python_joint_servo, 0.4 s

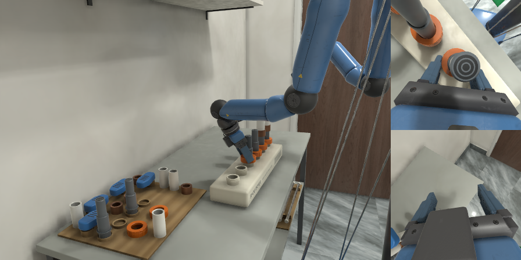R joints 24 -3 131 0 -83 0, 489 -398 370, 65 -29 -71, -40 -91 0, 94. L joints 4 6 78 23 -100 56, 413 153 105, -24 -40 -89, -86 51 0, 59. Torso joints 824. Base. Camera -314 1080 542, 71 -65 -27, -68 -73 -5
right.servo_j([0.420, -0.059, 2.285, 0.003, -1.441, -0.004])
right.gripper.move(0.094)
left.servo_j([0.067, 0.106, 1.364, 0.395, -1.748, 0.981])
left.gripper.move(0.059)
torso.move(0.824)
base.move(0.000, 0.000, 0.000)

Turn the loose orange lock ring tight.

right.servo_j([0.421, -0.060, 2.286, 0.003, -1.442, -0.004])
left.servo_j([-0.113, 0.266, 1.154, 0.138, -1.872, 0.299])
left.gripper.move(0.070)
